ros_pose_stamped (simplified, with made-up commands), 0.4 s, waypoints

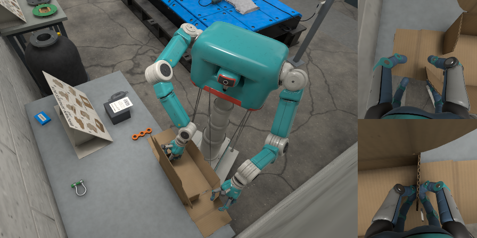R 493 -82 879, 32 -23 -92, -94 -21 -28, 0, tips 0 -6 121, 10 0 115, 0 7 122, -9 0 117. L 577 232 921, 49 -20 -85, 29 -88 38, 59, tips 0 36 123, 36 0 123, 0 -36 123, -38 0 123. Base. Camera 965 198 1953, -53 -28 -80, -52 85 5
right_pose: {position: {x: 0.4931, y: -0.0820, z: 0.8789}, orientation: {x: -0.753, y: 0.626, z: -0.200, w: 0.017}}
right_gripper: {position: 0.0000}
right_thumb: {thumb_x: 0.0000, thumb_y: -0.0058, thumb_z: 0.1207}
right_index: {index_x: 0.0098, index_y: 0.0000, index_z: 0.1153}
right_middle: {middle_x: 0.0000, middle_y: 0.0071, middle_z: 0.1222}
right_ring: {ring_x: -0.0090, ring_y: 0.0000, ring_z: 0.1175}
left_pose: {position: {x: 0.5769, y: 0.2320, z: 0.9213}, orientation: {x: 0.942, y: 0.193, z: 0.228, w: 0.153}}
left_gripper: {position: 0.0592}
left_thumb: {thumb_x: 0.0000, thumb_y: 0.0364, thumb_z: 0.1230}
left_index: {index_x: 0.0362, index_y: 0.0000, index_z: 0.1231}
left_middle: {middle_x: 0.0000, middle_y: -0.0361, middle_z: 0.1233}
left_ring: {ring_x: -0.0381, ring_y: 0.0000, ring_z: 0.1229}
base: {forward: 0.0000, left: 0.0000, turn_left: 0.000}

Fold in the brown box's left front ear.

right_pose: {position: {x: 0.4908, y: -0.0830, z: 0.8627}, orientation: {x: -0.758, y: 0.624, z: -0.187, w: 0.014}}
right_thumb: {thumb_x: 0.0000, thumb_y: 0.0200, thumb_z: 0.0985}
right_index: {index_x: -0.0154, index_y: 0.0000, index_z: 0.0975}
right_middle: {middle_x: 0.0000, middle_y: -0.0296, middle_z: 0.0835}
right_ring: {ring_x: 0.0159, ring_y: 0.0000, ring_z: 0.0957}
left_pose: {position: {x: 0.5719, y: 0.1796, z: 0.9331}, orientation: {x: 0.942, y: 0.194, z: 0.228, w: 0.153}}
left_gripper: {position: 0.0590}
left_thumb: {thumb_x: 0.0000, thumb_y: 0.0366, thumb_z: 0.1230}
left_index: {index_x: 0.0365, index_y: 0.0000, index_z: 0.1230}
left_middle: {middle_x: 0.0000, middle_y: -0.0362, middle_z: 0.1232}
left_ring: {ring_x: -0.0354, ring_y: 0.0000, ring_z: 0.1229}
